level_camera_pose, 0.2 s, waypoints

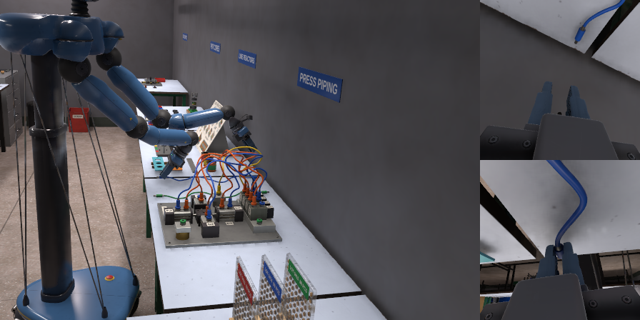R -322 726 2066, -55 83 -8, 24 7 -97, 12. L 103 601 2190, 61 79 3, -35 24 91, 24. Base. Camera 1559, 2 29 96, 100 -7 0
R420681766445583492524507403012 L526650798561579503465524591024 B500500500

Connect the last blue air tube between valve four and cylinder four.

R420681766442581511515524404000 L525661798565574513465515592024 B501499500
